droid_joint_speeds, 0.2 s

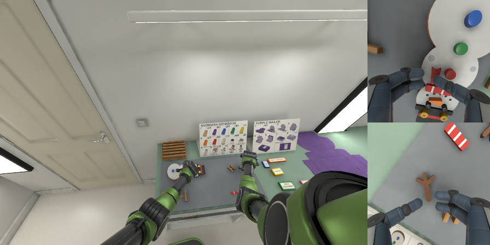R joints 39 21 56 -11 -37 -164, 514 -585 902, 0 0 -100, -66 75 0, 21, tips 0 -19 130, 12 18 131, -12 18 131. L joints -43 30 40 -39 -46 -115, 541 -140 898, 1 1 -100, 100 0 1, 15, tips 0 16 130, 12 -16 131, -12 -16 131. Torso joints 838. Base. Camera 115 -21 1849, 72 -16 -68, -21 -98 0

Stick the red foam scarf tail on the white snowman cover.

[0.00, 0.00, 0.00, 0.00, 0.00, 0.00, 0.84, 0.000, 0.000, 0.000, 0.000, 0.000, 0.000, 0.000, 0.000, 0.000, 0.00, 0.09, -0.24, -0.10, 0.12, 0.14, 0.89, 0.000, 0.000, 0.000, 0.000, 0.000, 0.000, 0.000, 0.000, 0.000, 0.000, 0.000, 0.000, 0.00]
